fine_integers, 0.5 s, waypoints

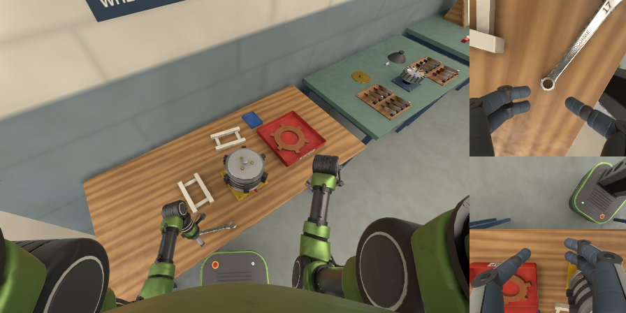R 442 -379 1024, 0 0 -100, -59 81 0, 52, tips 0 -35 145, 12 34 146, -12 34 147. L 267 185 847, 4 4 -100, -75 -66 -5, 47, tips 0 33 130, 12 -31 131, -12 -31 131. Base. Camera 100 -3 1818, 52 -2 -85, -3 -100 0
44197,-37878,102428,9706,-29868,13,5203,0,-3524,14545,1151,3372,14649,-1152,3405,14670,26686,18457,84723,-28218,12681,-297,4680,0,3263,12965,1151,-3143,13089,-1152,-3110,13075,0,0,0

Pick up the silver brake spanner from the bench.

44227,-37877,102408,9705,-29868,4,5252,0,-3557,14558,1151,3440,14703,-1152,3368,14718,26669,18462,83674,-28203,12663,-337,4700,0,3300,12999,1152,-3153,13079,-1151,-3120,13066,1,-21,-4
